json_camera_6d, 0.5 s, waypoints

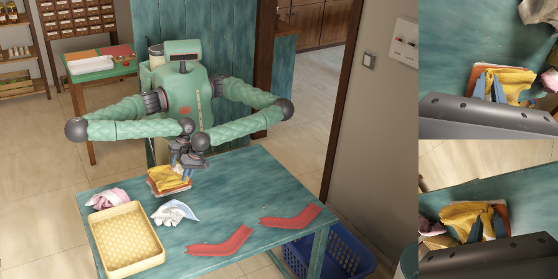R -167 125 2079, -27 91 31, 85 8 51, 22. L -111 184 1985, -34 85 41, -84 -8 -53, 14. Base. Camera 1282, -1 -84 -54
{"right": {"position": [-0.167, 0.125, 2.079], "rotation": [-0.444, -0.404, 0.800, 0.854, 0.081, 0.515], "gripper": 0.022}, "left": {"position": [-0.111, 0.184, 1.985], "rotation": [0.418, 0.526, -0.741, -0.841, -0.083, -0.534], "gripper": 0.014}, "base": [0.000, 0.000, 0.000]}

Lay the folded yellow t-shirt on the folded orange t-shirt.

{"right": {"position": [-0.154, 0.118, 2.083], "rotation": [-0.439, -0.413, 0.798, 0.889, -0.071, 0.453], "gripper": 0.052}, "left": {"position": [-0.097, 0.177, 1.989], "rotation": [0.427, 0.530, -0.733, -0.883, 0.069, -0.464], "gripper": 0.052}, "base": [0.000, 0.000, 0.000]}
